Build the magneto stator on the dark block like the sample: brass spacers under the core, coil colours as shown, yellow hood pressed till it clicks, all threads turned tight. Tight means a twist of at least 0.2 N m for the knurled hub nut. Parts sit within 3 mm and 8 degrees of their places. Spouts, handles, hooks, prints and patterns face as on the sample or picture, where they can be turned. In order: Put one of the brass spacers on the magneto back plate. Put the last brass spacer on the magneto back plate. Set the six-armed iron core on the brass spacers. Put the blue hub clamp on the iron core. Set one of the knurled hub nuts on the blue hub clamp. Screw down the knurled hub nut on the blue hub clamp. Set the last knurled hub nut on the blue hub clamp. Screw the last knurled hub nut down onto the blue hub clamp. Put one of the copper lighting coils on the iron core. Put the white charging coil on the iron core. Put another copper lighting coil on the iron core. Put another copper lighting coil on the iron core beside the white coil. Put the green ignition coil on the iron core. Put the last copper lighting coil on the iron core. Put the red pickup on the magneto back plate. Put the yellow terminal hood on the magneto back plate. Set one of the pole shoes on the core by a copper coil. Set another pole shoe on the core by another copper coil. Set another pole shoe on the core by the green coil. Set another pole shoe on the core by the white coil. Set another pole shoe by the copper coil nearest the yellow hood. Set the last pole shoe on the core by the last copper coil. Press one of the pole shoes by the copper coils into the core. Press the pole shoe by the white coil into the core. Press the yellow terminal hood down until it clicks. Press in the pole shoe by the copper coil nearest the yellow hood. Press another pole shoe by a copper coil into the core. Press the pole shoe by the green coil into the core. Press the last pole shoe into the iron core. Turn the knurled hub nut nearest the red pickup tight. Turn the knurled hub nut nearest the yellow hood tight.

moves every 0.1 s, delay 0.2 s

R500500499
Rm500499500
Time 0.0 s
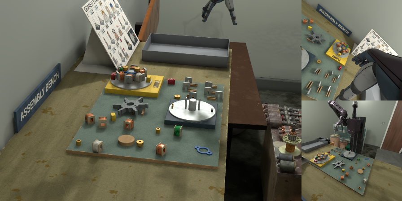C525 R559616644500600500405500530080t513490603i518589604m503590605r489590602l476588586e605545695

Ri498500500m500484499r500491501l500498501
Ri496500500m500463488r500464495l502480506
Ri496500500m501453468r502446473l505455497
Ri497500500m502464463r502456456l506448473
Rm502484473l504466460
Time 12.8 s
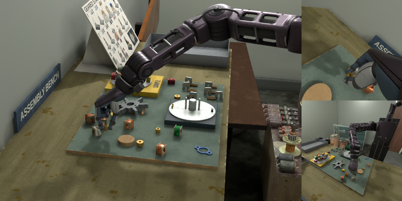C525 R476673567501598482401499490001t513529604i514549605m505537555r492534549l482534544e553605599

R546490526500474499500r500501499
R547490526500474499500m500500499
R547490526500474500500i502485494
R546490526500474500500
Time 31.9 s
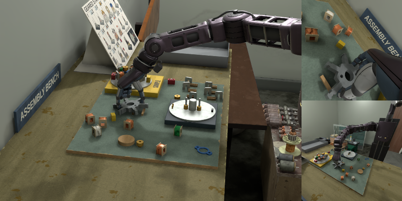C525 R489677610512599498402511482042t513502604i513577606m505537562r491534555l482533550e570613615

Rt500505500
Rt500501500i500501500
Rt500506500i501494500m500500499
Rt500514500i501485500m500500497r500500498l500500498
R501498499t501520499i501479499
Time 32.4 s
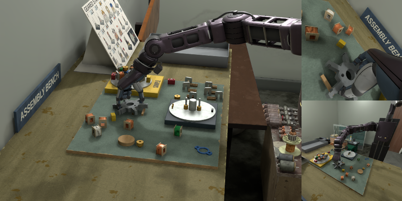C525 R489678610512599498402511482038t513505604i512576606m505537562r491534555l482533550e570613615

R508493497500498500500t501519498m500500497r500500497l501500498
R517487495500495501500t501520497i501479498m500500497l501501498
R530481493500491502500r500500498e532486520
R542476491500488503500i502479498m500500497r500500498l500500498e540485523
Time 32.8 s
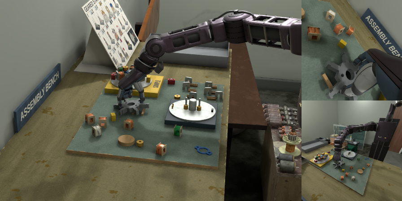C525 R490677610512599498403512480035t513508605i512574606m505537559r491533553l482533548e571613616

R549476489500486504500t501519498r500500498l500500498e546487522
R550476488500485504500e550489519
R550478488500484503500m500500498r500500498l500500498e549490515
R550477488499484503500
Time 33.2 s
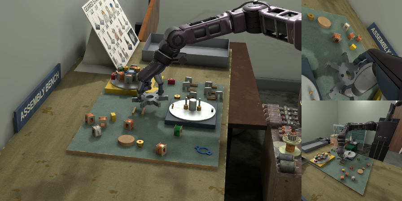C525 R507668607507600500407507464035t512508605i513574606m505537556r492533551l482533545e586607625

R550477489499485503500
R548478489499485503500i501480498m500501498r500501498l500501499
R541485490499487502500
R530494492499490502500
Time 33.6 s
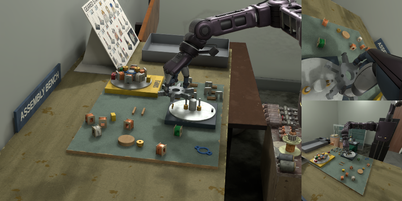C525 R529659603502600501418502443035t512507605i513573606m505537554r492534549l482534544e610603631

R517505495
R506511498
R501510499
R500505499
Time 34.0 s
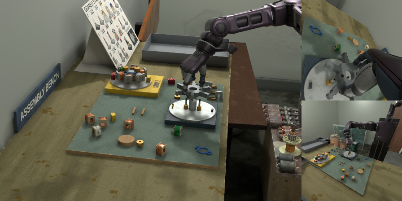C525 R538660602500600500423500436036t512507605i512573606m505538552r492534548l482534543e618603631

hold
hold
R500499499
hold
hold
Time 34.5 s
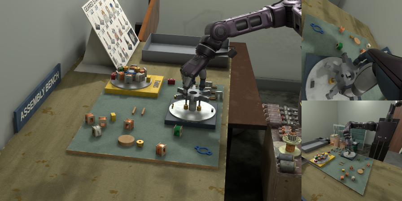C525 R538662602500600500423500436036t512507605i512573606m505538552r492534548l482534543e617604631

R501499499500500499500
R502499499499501499500
R501500499
R501500499500501500500t502520497r500501499l500501499
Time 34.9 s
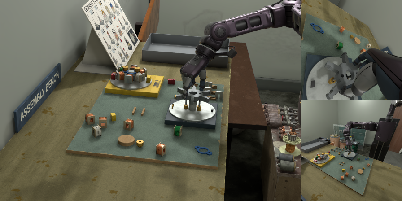C525 R538662602501600500423501436036t512507605i512573606m505538552r492534548l482534543e617604631

R500501499
R500501499
R500502498
R500503498
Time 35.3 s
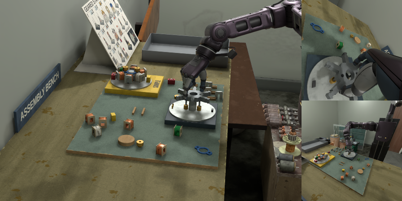C525 R538663602501600499422500437036t513507604i512573606m505538552r492535547l482535542e617604631

R500504498
R500504499
R501504499
R501504499
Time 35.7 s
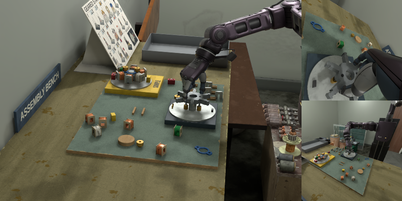C525 R538665602501600499422501437036t513507604i512573606m505538552r492535547l482535542e617604631

R500503499
R500503498
R500504498
R500504498
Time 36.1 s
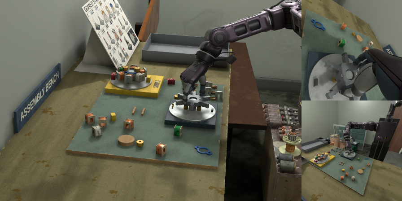C525 R538668602501600499422500437036t513507604i512573606m505538552r492535547l482535542e616605631

R500504499
R501504499
R501504499
R500504499
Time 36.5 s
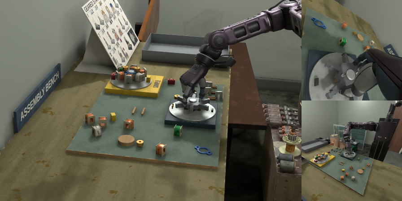C525 R538670602501600499422500437036t513507604i512573606m505538552r492535547l482535542e616605631

R500504499
R500498499
hold
hold
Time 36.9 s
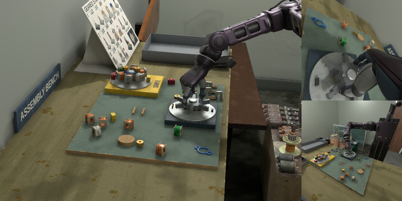C525 R538670602501600499422500437036t513507604i512573605m505538552r492535547l482535542e615606631

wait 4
R501500499t500510500i501490500
Rt499500500i500499500
Rt500498500i500502500
R500500499t501496500i500504500
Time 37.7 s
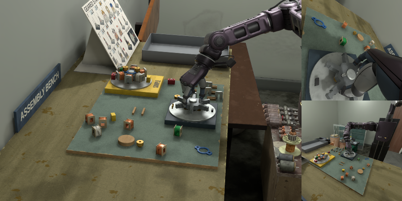C525 R538670602501600499422500437036t513507604i512573605m505538552r492535547l482535542e616605631

Rt501492500i500507500m500499502r500500501l500500501
Rt500492500m500500505r500499503l501498504
Rt499496500i500502500m500500506r500499506l500499503
Rm500500505l501498505
R500496499t500502500m500500504l500500503
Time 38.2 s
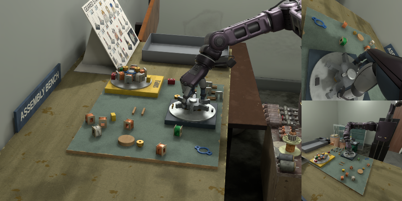C525 R538670602501600499422500437049t513498604i512581605m505537556r492534549l482534544e616605631

R500490499m500499504r500500502
R500486499r500500502l500500501
R500485498l500500501
R500489498r500500502
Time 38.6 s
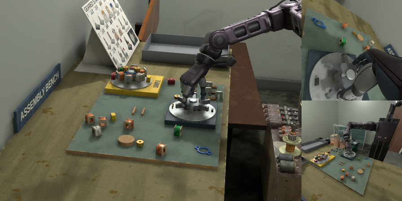C525 R538668602501600499422500437047t513499604i512580605m505537561r492534553l482534548e616605631

R500494499l500500501
Rl501499501
hold
hold
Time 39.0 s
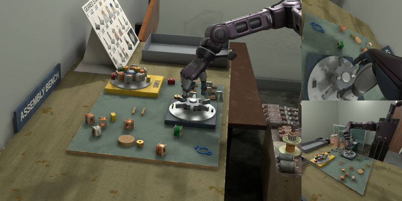C525 R538664602501600499422500437046t513500604i512580605m505536562r492534555l482534549e617604631

hold
hold
Rt500499500i501501500
Rt500496500i501504500
Rt500492500i501507499
Rt500492499i500507498
Rt500494499
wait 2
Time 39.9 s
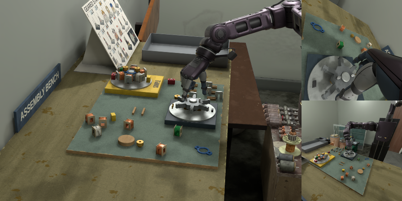C525 R538664602501600499422500437058t513492604i513587604m505536562r492534556l483533550e617604631

hold
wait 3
R500498490
R500498479500499500500t500505501i500495501
R501502463500497500500t500510499i499486495
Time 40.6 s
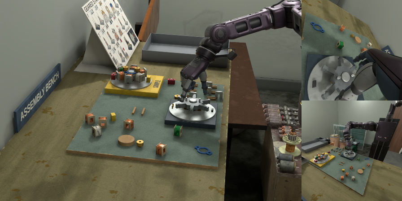C525 R538664602501600499422500437060t513489603i513589604m505536562r492534556l483533550e617604631

R501508452500496500500t500513494i500482488
R501510445500496500500t500513488i500486487
R502511443500496500500t500511488i500497494
R502511443500496501500t500504493i500498497
